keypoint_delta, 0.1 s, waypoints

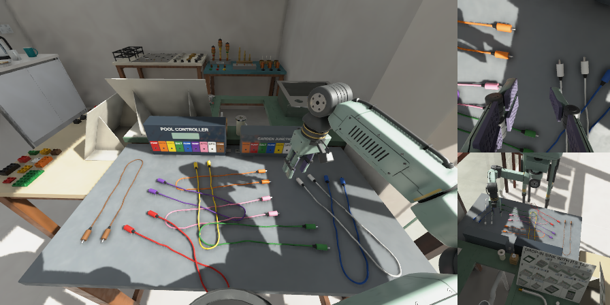R 221 404 411, -4 99 10, 97 1 25, 46. Base. Camera 516, 0 63 77, 100 0 0

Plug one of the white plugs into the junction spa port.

R553511525503501489501499499 B500500500
